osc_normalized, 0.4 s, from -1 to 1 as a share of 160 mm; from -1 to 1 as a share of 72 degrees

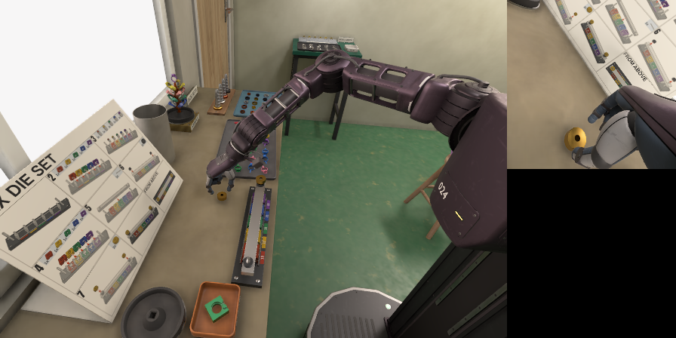R 588 -177 35, 0 0 -100, 93 38 0, 23, tips 12 14 104, 13 64 106, 5 36 62, -8 34 55, -18 33 50. Camera 444 370 568, 7 -77 -63, -99 -12 3

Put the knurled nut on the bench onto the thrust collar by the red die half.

[-0.018, 0.007, -0.122, 0.000, 0.000, 0.000, 0.56, -0.001, 0.033, 0.000, 0.003, -0.035, 0.000, 0.000, 0.000, 0.000, 0.000, 0.000, 0.000, 0.000, 0.000, 0.000]
